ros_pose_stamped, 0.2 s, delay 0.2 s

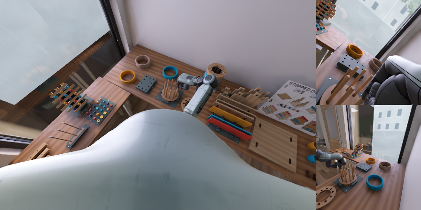R 612 -110 992, 14 20 -97, 55 80 25, 0, tips 27 53 97, 23 57 149, 7 52 90, -14 49 80. Base. Head 5 64. Camera 91 6 1712, 44 4 -90, 9 -100 0
pose: {position: {x: 0.6116, y: -0.1098, z: 0.9921}, orientation: {x: 0.297, y: 0.947, z: 0.118, w: 0.038}}
gripper: {position: 0.0000}
thumb: {thumb_x: 0.0269, thumb_y: 0.0531, thumb_z: 0.0967}
index: {index_x: 0.0232, index_y: 0.0572, index_z: 0.1487}
middle: {middle_x: 0.0075, middle_y: 0.0522, middle_z: 0.0899}
ring: {ring_x: -0.0137, ring_y: 0.0488, ring_z: 0.0802}
base: {forward: 0.0000, left: 0.0000, turn_left: 0.000}
head: {pan: 0.094, tilt: 1.119}

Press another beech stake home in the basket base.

pose: {position: {x: 0.6110, y: -0.1097, z: 0.9757}, orientation: {x: 0.298, y: 0.947, z: 0.116, w: 0.037}}
thumb: {thumb_x: 0.0271, thumb_y: 0.0526, thumb_z: 0.0971}
index: {index_x: 0.0231, index_y: 0.0579, index_z: 0.1491}
middle: {middle_x: 0.0074, middle_y: 0.0524, middle_z: 0.0904}
ring: {ring_x: -0.0134, ring_y: 0.0485, ring_z: 0.0803}
base: {forward: 0.0001, left: 0.0000, turn_left: 0.000}
